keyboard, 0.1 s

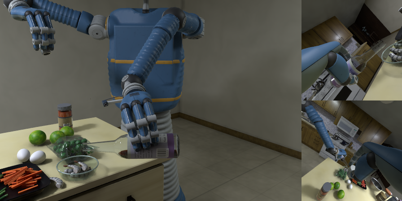R -438 114 1300, 29 91 -31, 61 -42 -67, 22, tips 27 52 197, 37 99 199, 7 100 199, -22 95 194. L -33 393 918, 24 80 -56, 0 57 82, 68, tips 27 -26 198, 37 -118 199, 7 -121 200, -22 -119 194. Camera 489, 0 25 97, 100 0 0

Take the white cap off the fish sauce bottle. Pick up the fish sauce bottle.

R> x15 L> d2 r2 s1 l1 x15
